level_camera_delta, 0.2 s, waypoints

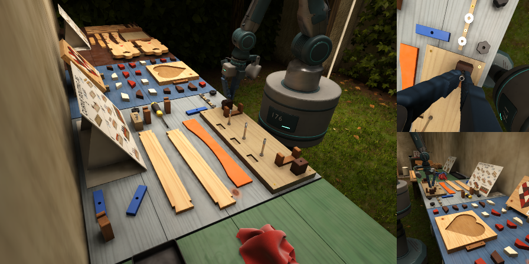R 157 501 999, -11 99 -1, 89 10 45, 5. Base. Camera 597, 2 58 82, 100 -3 0

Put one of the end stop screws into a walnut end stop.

R500506500499501500495 B501500500
